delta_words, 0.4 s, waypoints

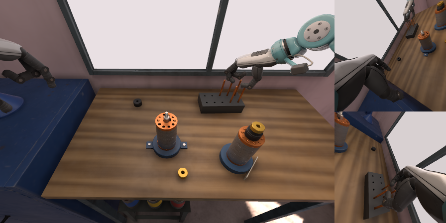R 241 301 417, -7 100 5, -79 -9 60, 9, tips 17 30 107, 18 64 108, 7 44 74. L -283 189 235, 0 100 0, -52 0 -86, 48, tips 15 -3 124, 15 -90 125, 6 -44 74. Base. Head 1 46. Camera 1267, 0 72 69, 100 0 0

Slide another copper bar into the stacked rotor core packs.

R down 21 ccw 1 close 1t500500500i500500500m500500500 L right 0 open 1t500501500i500500500m500500499 B500500500
